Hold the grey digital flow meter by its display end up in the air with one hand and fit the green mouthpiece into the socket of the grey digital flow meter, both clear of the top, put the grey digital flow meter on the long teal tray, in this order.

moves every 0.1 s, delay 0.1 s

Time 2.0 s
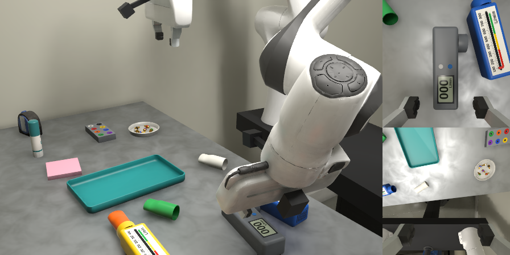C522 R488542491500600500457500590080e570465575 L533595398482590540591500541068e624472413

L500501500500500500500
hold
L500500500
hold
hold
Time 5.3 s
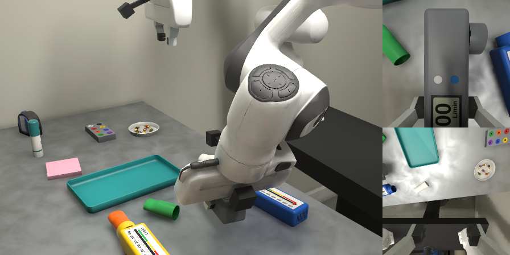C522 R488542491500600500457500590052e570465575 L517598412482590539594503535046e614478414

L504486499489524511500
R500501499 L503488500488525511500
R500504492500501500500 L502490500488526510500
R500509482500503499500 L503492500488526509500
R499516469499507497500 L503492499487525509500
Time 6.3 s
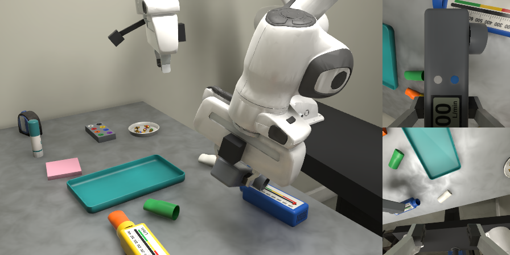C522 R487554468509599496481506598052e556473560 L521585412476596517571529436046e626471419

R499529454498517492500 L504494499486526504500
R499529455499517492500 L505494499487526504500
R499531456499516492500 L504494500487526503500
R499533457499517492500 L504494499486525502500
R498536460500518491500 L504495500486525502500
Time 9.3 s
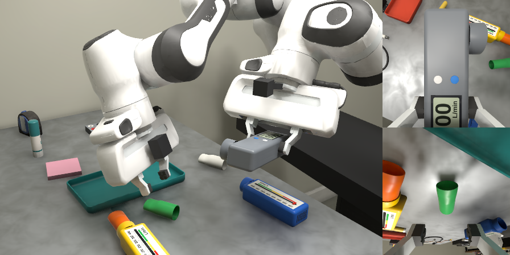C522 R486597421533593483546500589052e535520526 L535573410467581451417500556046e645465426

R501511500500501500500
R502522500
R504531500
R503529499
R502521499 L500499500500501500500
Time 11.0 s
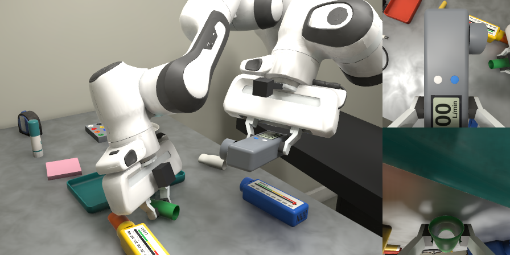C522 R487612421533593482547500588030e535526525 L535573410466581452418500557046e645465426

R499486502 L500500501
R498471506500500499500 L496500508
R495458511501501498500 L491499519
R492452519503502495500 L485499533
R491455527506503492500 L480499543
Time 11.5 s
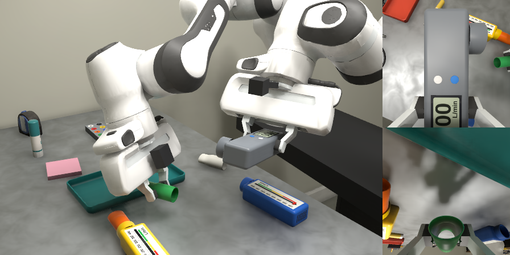C522 R486600423534592482547499588030e535518527 L533573414467581452418500557046e644465427

R489459534508504489500 L477500548
R489462538509505487500 L477500549
R492466541510505486500 L477500550500500500500
R497470540511505485500 L478500547
R508476528511505486500 L483499536
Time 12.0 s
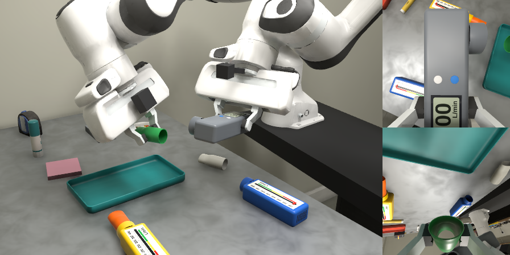C522 R481578442550586491552478582030e531509536 L521573439467581451417501556046e631469429

R517484515511504488500 L489499523
R519492503507501492500 L495500511
R512498498
R506500498
R503500498
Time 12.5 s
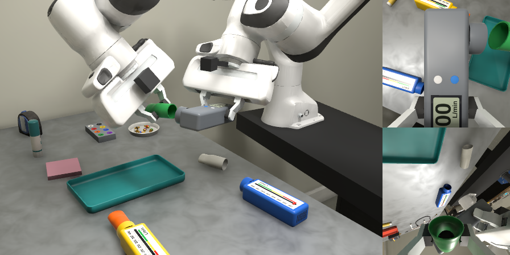C522 R487571449564577499551458575030e530508538 L515573451467581451417501556046e624471431

L500499500
hold
hold
hold
R502500498501501500500
R505500497
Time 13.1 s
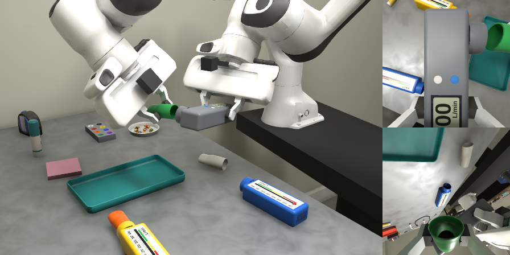C522 R488571449564577500551458575030e530508537 L515573451467581451417500556046e625471431

R506501496
R505500497 L500500500
R503500498
R502500498
R502501499500500501500
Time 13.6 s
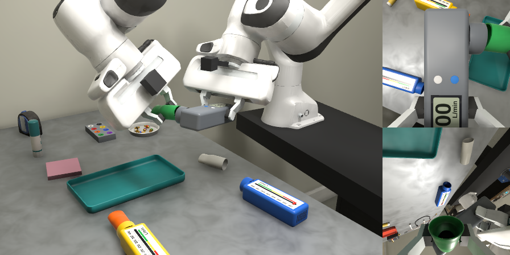C522 R491571447564577500552457574030e531507537 L515573451467581451417500557046e624471431

R502502500
R501501500502499502500
R500501500503498504500
R501500499504497505500
R501499500504496506500
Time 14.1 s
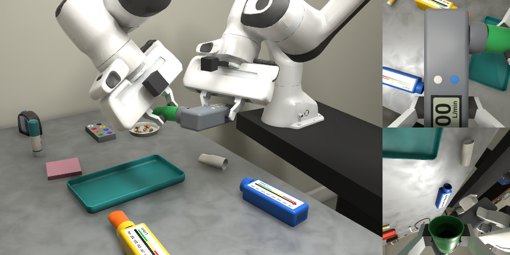C522 R491571447561579502552457574030e532507536 L515573451467581451417500556046e624471431

R501499498504496506500
R502497497504496506500
R503498496503497504500
R504498496501498502500
R503499497
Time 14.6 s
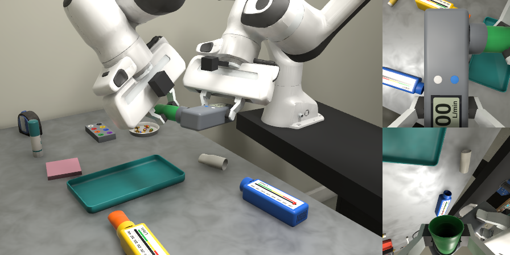C522 R492570446553584512552457574030e535508533 L516573450467581451417500556046e625471431

hold
hold
hold
R505499497501498501500
R507499495502497503500
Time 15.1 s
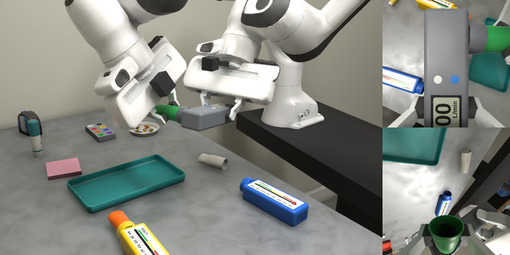C522 R492570446552585512551458575030e535508533 L516573450467581451417500555046e625471431

R508500494502496502500
R508500494500496500500
R509501495500499499500
R510499495500502500500
R509499495499499499500
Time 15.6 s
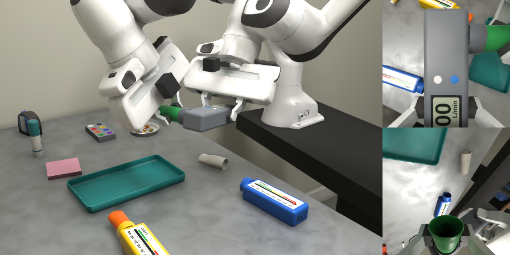C522 R494570444549586516550457575030e536510531 L516573450468581450416500554046e625471431

R508500494499494498500
R509501494500497499500
R510500496500503500500
R510499496499500499500
R509500494498495497500
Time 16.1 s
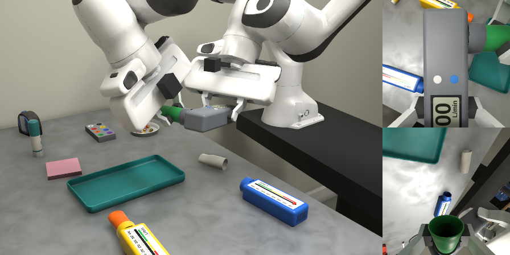C522 R494570444549586516550458575030e536510531 L517573450468580450415500553046e625471431

R509501494499496498500
R509500496500500500500
hold
R508500496
R508500496500500499500
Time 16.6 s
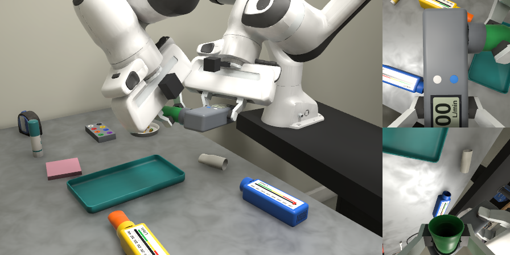C522 R495570443549586517548458577030e536511530 L516573450468581450416500554046e625471431

R508499496
hold
R507499497
R505499499500501499500
R502499500500502500500
R500500502500502500500
R498500503500502500500
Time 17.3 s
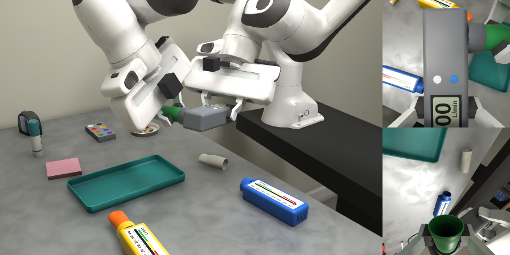C522 R494570443549586516549458576030e536510531 L516573450468581451416500555046e625471431

R497500503
R497500502500501500500
hold
hold
hold
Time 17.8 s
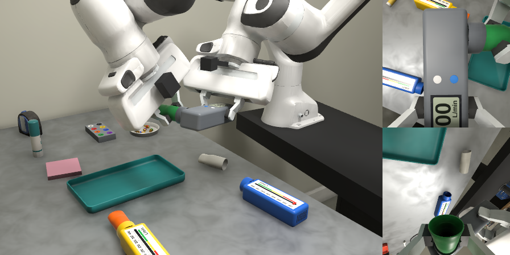C522 R493570445550586515551457575030e536509532 L515573451467581451418500557046e624471431

R499500501500500500522
hold
hold
hold
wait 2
R500499500
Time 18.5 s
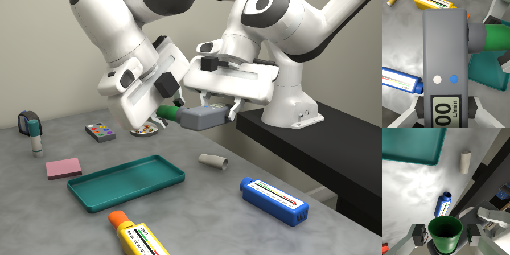C522 R493570445550586515551457575052e536509532 L515573451467581451417500556046e624471431

R497497501
R493494503
R486487509
R480479518
R479474530
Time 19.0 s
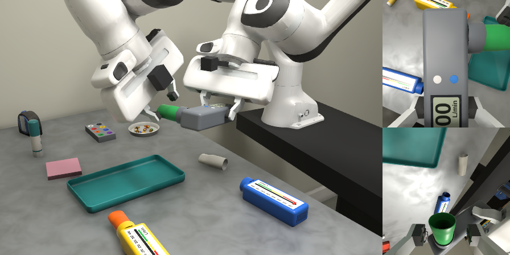C522 R489566448549586515551457575052e535509532 L515573451467581451418500557046e624471431

R482473539
R487474545
R490477548
R494479550
R495480551
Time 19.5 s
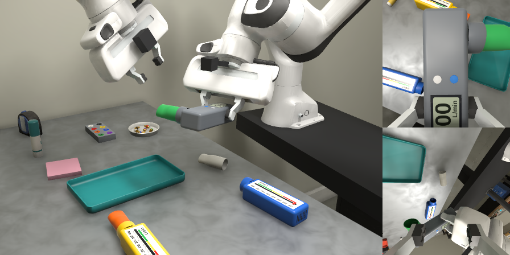C522 R481553471550586515551458575052e536494544 L515573451467581451417500557046e624471431

R498481551
R499482551501500501500 L499500500
R500483552 L492501501
R501483552 L483503502
R502484552 L469506503502499498500
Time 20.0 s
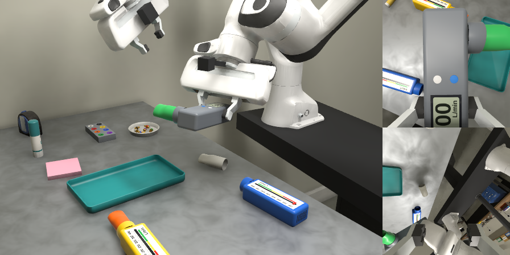C522 R480543499549586515551458575052e546478560 L513573451467581451418500557046e623472431

R503485551 L458509504504498498500
R502487548 L451513505505497498500
R502488542 L450516506505498498500
R502491531 L450521505505498498500
R501495518 L454527504505497498500
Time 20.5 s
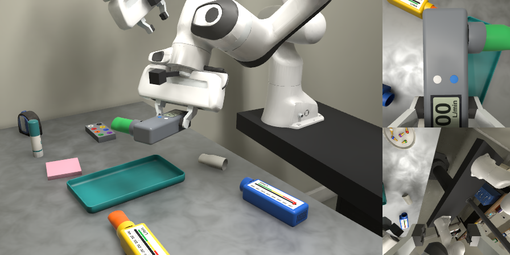C522 R482536525549586515551458575052e556469573 L489580454474586457415501553046e604485430

R500498508 L462534503505498499500
L471538504504499499500
L484532502
L494522501
L499509501
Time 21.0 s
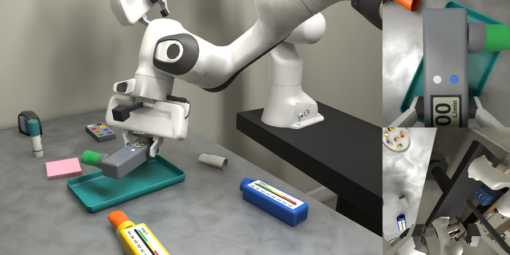C522 R482535528549586515551457575052e558468575 L473597455479590462413501550046e587507432

hold
hold
hold
L499504500
L499510499
L500517499
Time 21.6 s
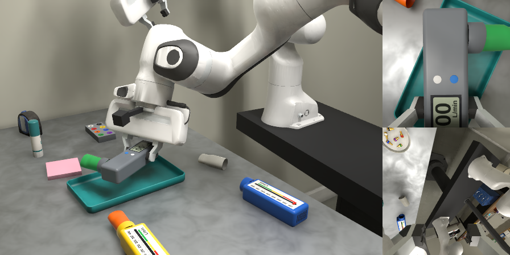C522 R482535528549586515551457575052e558468575 L473600455478590462414500550046e587509432

L500519500
L500517501
L500513500
L500507500
L500503500
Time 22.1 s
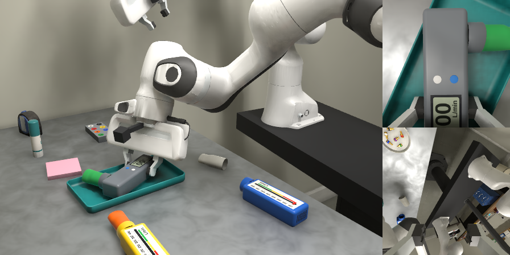C522 R482535528549586515551457575052e558468575 L473608455478590462413500550046e584513433

hold
hold
L500501500500500500510
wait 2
L501500500
hold
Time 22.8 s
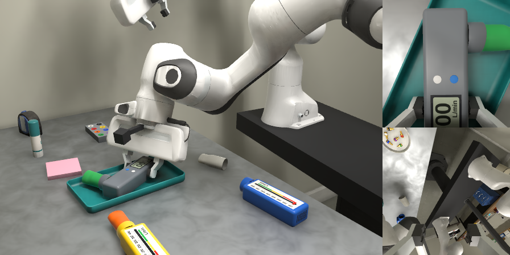C522 R482535528549586515551457575052e558468575 L473609455478590462414500550056e584514433

hold
hold
L500496500
L500489500
L501475501
L502462503
